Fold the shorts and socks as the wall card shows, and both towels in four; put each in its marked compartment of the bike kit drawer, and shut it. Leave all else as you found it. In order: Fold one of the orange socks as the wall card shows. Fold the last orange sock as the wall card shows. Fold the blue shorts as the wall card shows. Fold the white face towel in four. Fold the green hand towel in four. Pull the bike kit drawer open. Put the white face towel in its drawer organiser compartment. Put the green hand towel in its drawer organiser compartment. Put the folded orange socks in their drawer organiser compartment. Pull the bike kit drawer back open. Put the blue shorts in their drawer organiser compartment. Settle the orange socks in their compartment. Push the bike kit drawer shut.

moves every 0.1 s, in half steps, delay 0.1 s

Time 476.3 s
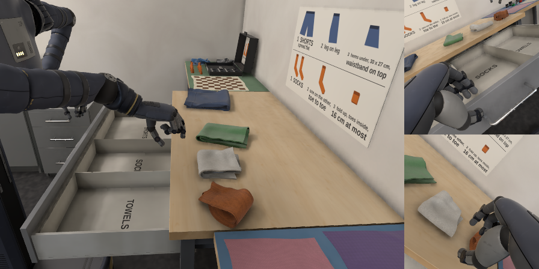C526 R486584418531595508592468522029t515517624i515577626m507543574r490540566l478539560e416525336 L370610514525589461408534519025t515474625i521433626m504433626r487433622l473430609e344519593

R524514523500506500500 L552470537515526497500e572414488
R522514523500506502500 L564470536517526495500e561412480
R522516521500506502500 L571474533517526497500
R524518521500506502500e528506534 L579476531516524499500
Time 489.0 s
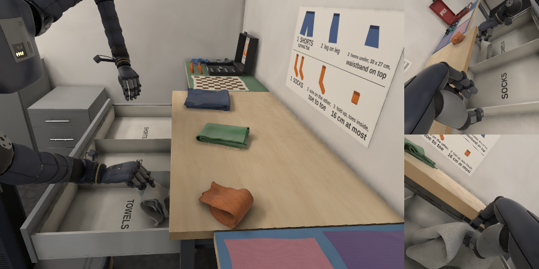C526 R465627417566575507575434508000t515540623i516559626m507545563r490543556l478541551e412558347 L425592525512597477454526585025t515474625i521433626m504433626r487433622l473430609e386480576

R470526496
R474522497500500502500
R480518498500500502500
R486514497500500502500e502502502
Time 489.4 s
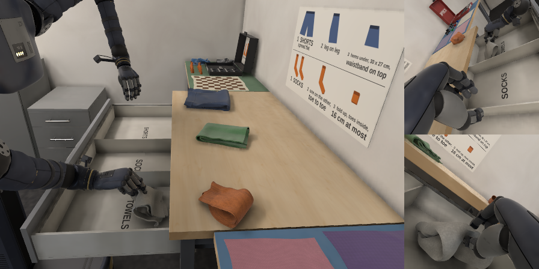C526 R459633416564577506576436508000t515540623i516559626m507545563r490543556l478541551e409562348 L425592525512597477454526585025t515474625i521433626m504433626r487433622l473430609e386480576

R492506498
hold
hold
hold
R494504501499498504500
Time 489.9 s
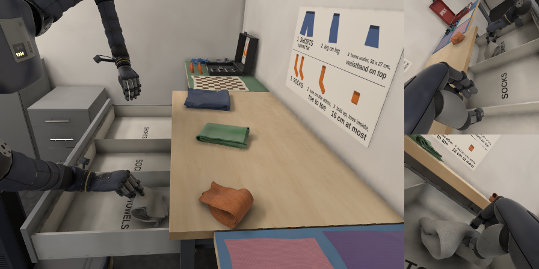C526 R458634416564577506576436508000t515540623i516559626m507545563r490543556l478541551e409562348 L425592525512597477454526585025t515474625i521433626m504433626r487433622l473430609e386480576

R488510500500498510500
R482516496499500514500
R480522496499500516500
R480526498498500520500
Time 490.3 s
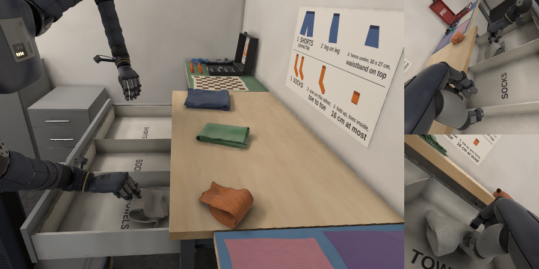C526 R455637416557582506581442509000t515540623i516559626m507545563r490543556l478541551e409562348 L425592525512597477454526585025t515474625i521433626m504433626r487433622l473430609e386480576

R482526498497500522500
R484524499497500522500
R488522498497500522500
R492518498496500518500
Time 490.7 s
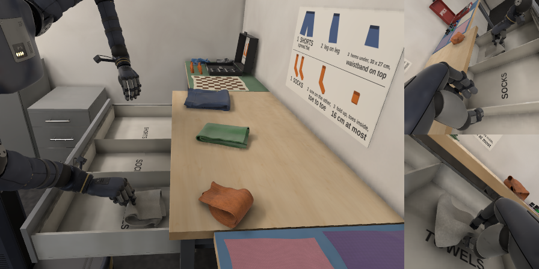C526 R450643415544590505589456510000t515539624i516558625m507545563r490543556l478541551e408561347 L425592525512597477454526585025t515474625i521433626m504433626r487433622l473430609e386480576

R494514501498500512500i505472486e509494504
R496508501
hold
R500502500500500502500
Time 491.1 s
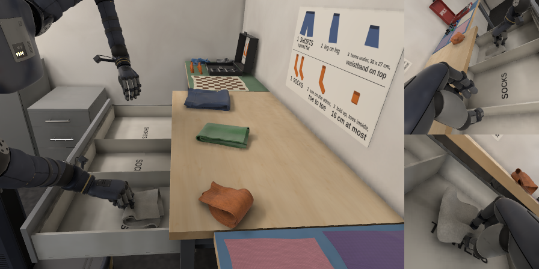C526 R449646415537593504592463510000t515539624i516558625m507545563r490543556l478541551e410560347 L425592525512597477454526585025t515474625i521433626m504433626r487433622l473430609e386480576

hold
R500500500
hold
R496500499t502517493i503483492m500500502r500499502l500499501
Rt501495499i500503499m500497504r500498506l501498505
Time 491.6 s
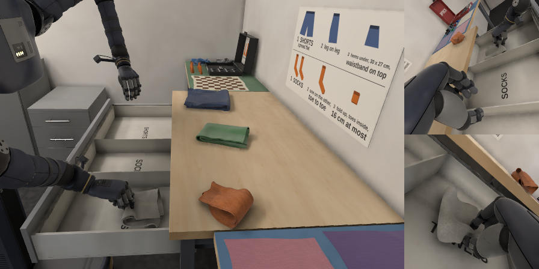C526 R449646415537593504592463510000t515539624i516558625m507545563r490543556l478541551e410560347 L425592525512597477454526585025t515474625i521433626m504433626r487433622l473430609e386480576

R494502499t500479501i499517500m499499509
R494500501t500477500i498519500
R494500501t499480500i498519500m500501506r500500502l500500502
R496500499t500493500r500500502l500500502
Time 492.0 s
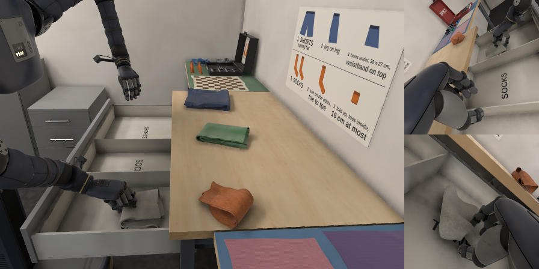C526 R448646415536593504593463510025t515519624i515575625m506544572r490541562l479539556e409560347 L425592525512597477454526585025t515474625i521433626m504433626r487433622l473430609e386480576

R496500499i500501500m500500502
R494500499i500497500r500500502l500500502
R494500499t500501500r500500502
R494500499i500498500l500500502
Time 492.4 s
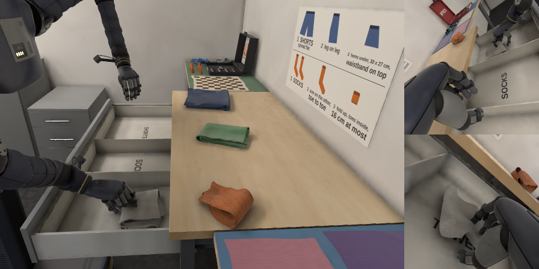C526 R447646415536593504593463510030t515516624i515579625m506544574r490541564l478539558e409561347 L425592525512597477454526585025t515474625i521433626m504433626r487433622l473430609e386480576

Rr500500502
hold
hold
R500488500
R498474500
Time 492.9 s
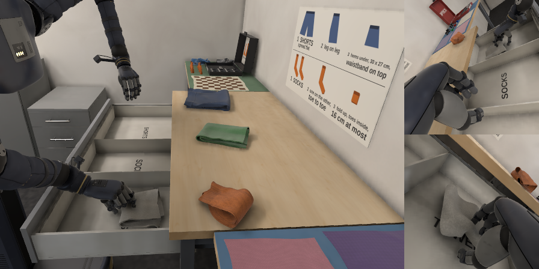C526 R446646415536593504593463510029t515516624i515578625m506544574r490541566l478539560e409561346 L425592525512597477454526585025t515474625i521433626m504433626r487433622l473430609e386480576

R498462500500500502500
R500454500499500504500e506472483
R500452500e507472485
R498458500500500502500
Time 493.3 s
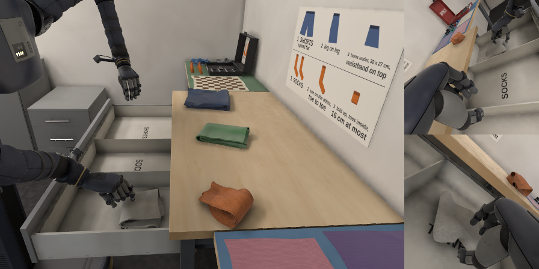C526 R446637415535594503593465510029t515516624i515578625m506544574r490541566l478539560e409555343 L425592525512597477454526585025t515474625i521433626m504433626r487433622l473430609e386480576

R498466502
R500476500500500502500
R500488500
hold
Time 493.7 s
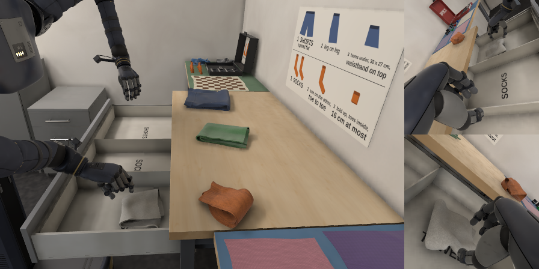C526 R446631415534594503594466510029t515516624i515578625m506544574r490541566l478539560e409553341 L425592525512597477454526585025t515474625i521433626m504433626r487433622l473430609e386480576

hold
R507482506502502500500t499497500i500503500
R518458514504502501500
R530436525504504501500t500497500e520476502
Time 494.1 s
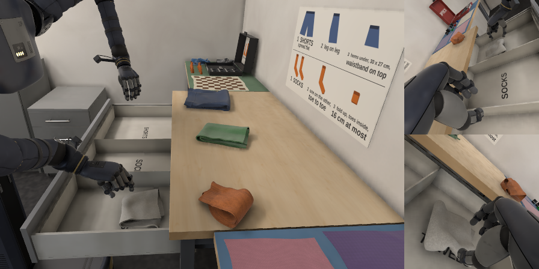C526 R446629415533594504594466509030t515516624i515578625m506544574r490541566l478539560e409552340 L425592525512597477454526585025t515474625i521433626m504433626r487433622l473430609e386480576

R536424534506504501500e529474510
R541422541506504499500e532478515
R542426543506504499500e532482521
R541436547506506501500e536488526
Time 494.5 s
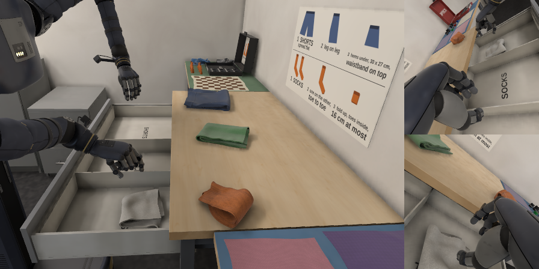C526 R454613422533594506594466505034t515513624i515580625m506544574r490541566l478539560e414547342 L425592525512597477454526585025t515474625i521433626m504433626r487433622l473430609e386480576

R541446549506506501500e538492534
R542458552506506499500e539496541
R546466554506506499500e539498547
R547472561508506502500e540502555
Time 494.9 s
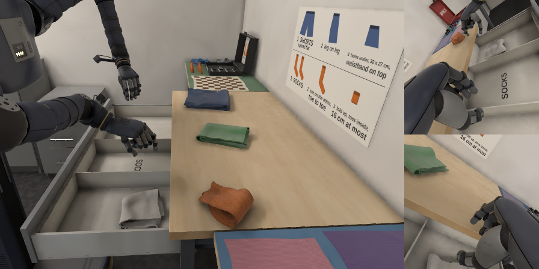C526 R464601434533594510594467499034t515513624i515580625m506544574r490541566l478539560e425545352 L425592525512597477454526585025t515474625i521433626m504433626r487433622l473430609e386480576

R545474567508508502500e538506561
R546478573508508500500e538506571
R547480577506508499500
R549482580506508501500
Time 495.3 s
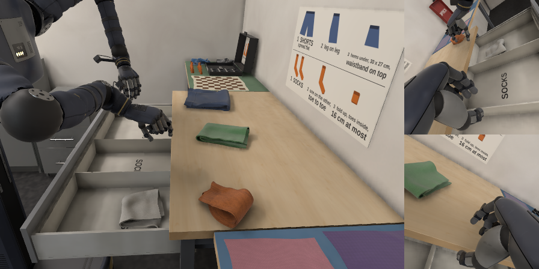C526 R473596447533593513594468493034t515513624i515580625m506544574r490541566l478539560e431546363 L425592525512597477454526585025t515474625i521433626m504433626r487433622l473430609e386480576

R549484580508508502500
R549488578508508500500e523502578
R550492576508506500500e520498580
R552496572506506499500e515498577
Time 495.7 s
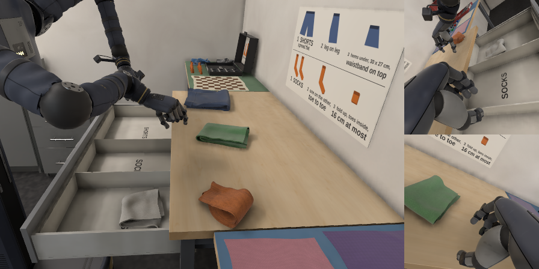C526 R484593465533593516594469485034t515513624i515580625m506544574r490541566l478539560e437547380 L425592525512597477454526585025t515474625i521433626m504433626r487433622l473430609e386480576

R553504568506508501500
R554514564508508502500
R555524560508506500500
R552530554506506499500
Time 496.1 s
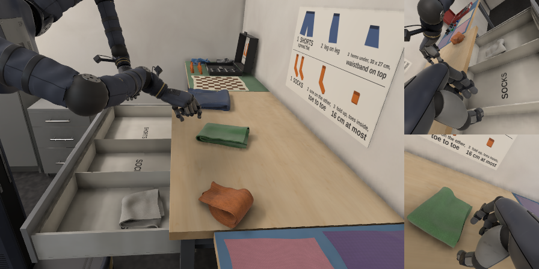C526 R496593480533593519593471479034t515513624i515580625m506544574r490541566l478539560e439548398 L425592525512597477454526585025t515474625i521433626m504433626r487433622l473430609e386480576

R548532547506504499500
R537528536506504499500
R526522524e493498542
R514512511e497496522
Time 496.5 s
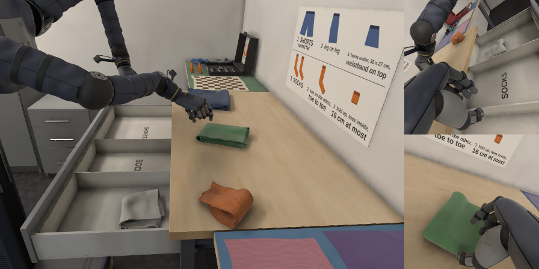C526 R506600491533592522593473474034t515513624i515580625m506544574r490541566l478539560e437550413 L425592525512597477454526585025t515474625i521433626m504433626r487433622l473430609e386480576

hold
hold
hold
R500506498t500502500i500499500
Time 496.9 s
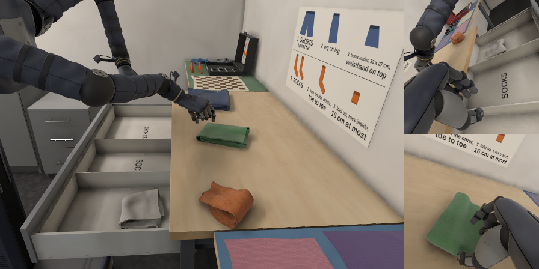C526 R508601493533592522592473473034t515513624i515580625m506544574r490541566l478539560e437549415 L425592525512597477454526585025t515474625i521433626m504433626r487433622l473430609e386480576

R500514500t500506500i501495500m500500499r500500499l501500499
R500522500500502500500t500501500i500499500m501500500l501500500
R500528500m500500501
R500530498t500498500i500501500m500500501
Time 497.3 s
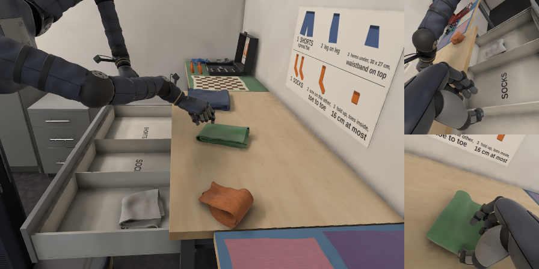C526 R508604492534592522592473473029t515517624i515577625m506544574r490541566l479539559e436551416 L425592525512597477454526585025t515474625i521433626m504433626r487433622l473430609e386480576

R500528498500500498500
R500526500500502498500
R498524500
R500518500
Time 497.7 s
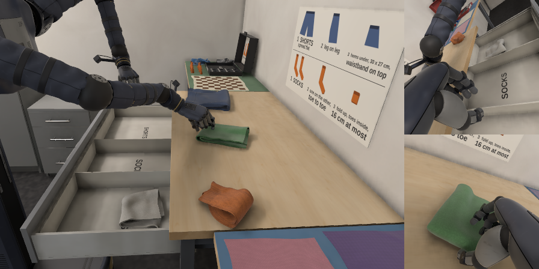C526 R509610492534591521592472472031t515515624i515579625m506544575r490541566l479539559e434554418 L425592525512597477454526585025t515474625i521433626m504433626r487433622l473430609e386480576

R500512500498500498500
hold
R500510498500500500500
hold
